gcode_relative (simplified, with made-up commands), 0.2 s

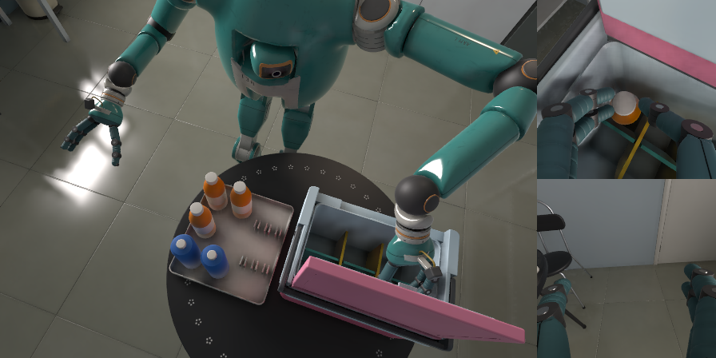R 466 -387 870, 94 -1 -35, -1 -100 -1, 126, tips 0 -75 146, 12 74 147, -12 74 147. L 574 457 933, 51 31 -80, 46 -89 -6, 27, tips 0 22 145, 12 -22 147, -12 -22 147. Base. Camera 754 187 1619, -44 -11 -89, -31 95 3

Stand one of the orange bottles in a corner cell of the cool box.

T2 G91 G1 X-12.3 Y-13.3 Z38.7 A0.0 B-0.1 C-2.8 S40.2
T2 M100 (thumb) 0.0 5.6 0.0
T2 M100 (index) 0.0 -4.4 0.0
T2 M100 (middle) 0.0 -5.7 0.1
